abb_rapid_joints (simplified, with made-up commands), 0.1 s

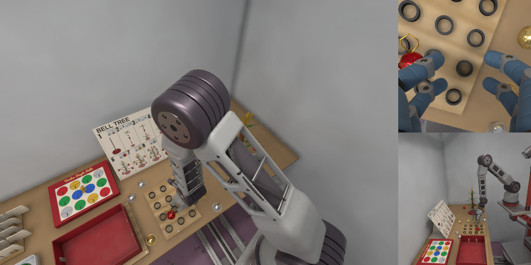R joints -9 44 140 18 -23 73, 629 37 86, 32 -7 -94, 14 -98 12, 45, tips 18 -31 147, 18 31 147, -18 31 147, -18 -31 147. Torso joints 521. Base. Camera 360 223 939, 43 -46 -78, -73 -68 0
MoveAbsJ [-9.3,43.5,140.5,17.6,-23.0,72.9], v10, fine, tool0;
g_MoveTo 45.0;
Set_thumb [18.2,-30.5,146.6];
Set_index [18.4,30.5,146.9];
Set_middle [-18.4,30.7,146.8];
Set_ring [-18.4,-30.5,147.0];
Set_torso [520.8];
Set_base [0.0,0.0,0.0];

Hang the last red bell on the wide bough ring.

MoveAbsJ [-16.8,41.5,139.2,35.8,-17.8,72.6], v800, fine, tool0;
g_MoveTo 45.5;
Set_thumb [18.2,-30.6,146.6];
Set_index [18.4,31.4,146.8];
Set_middle [-18.4,30.5,146.8];
Set_ring [-18.4,-30.8,147.0];
